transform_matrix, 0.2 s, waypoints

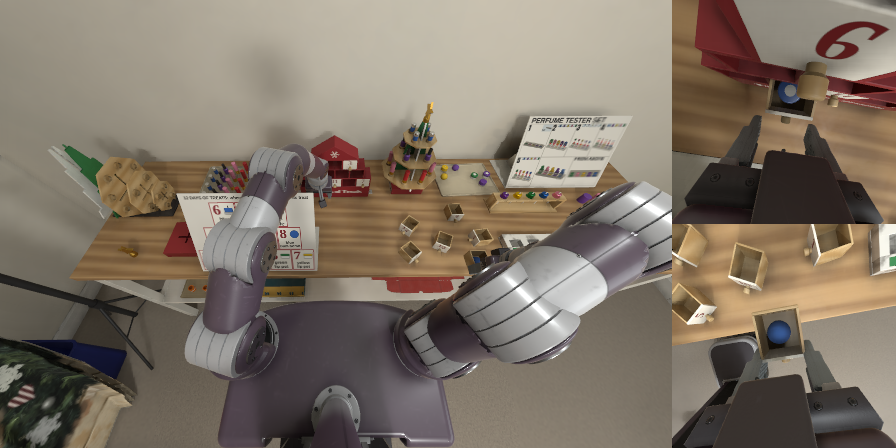R 275 -462 119, 26 0 -97, 1 -100 0, 52. L 610 61 89, 32 1 -95, 1 -100 0, 62. Base. Head 0 57. Camera 12 -2 791, 54 0 -84, 0 -100 0
right matrix: 0.966 0.009 0.259 0.275 0.009 -1.000 0.001 -0.462 0.259 0.001 -0.966 0.119; gripper: 0.052
left matrix: 0.947 0.013 0.322 0.610 0.012 -1.000 0.005 0.061 0.322 -0.001 -0.947 0.089; gripper: 0.062
base: 0.000 0.000 0.000
head: -0.001 0.994

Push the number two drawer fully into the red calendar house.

right matrix: 0.966 0.009 0.259 0.275 0.009 -1.000 0.001 -0.462 0.259 0.002 -0.966 0.119; gripper: 0.042
left matrix: 0.939 0.015 0.343 0.608 0.013 -1.000 0.007 0.061 0.343 -0.002 -0.939 0.085
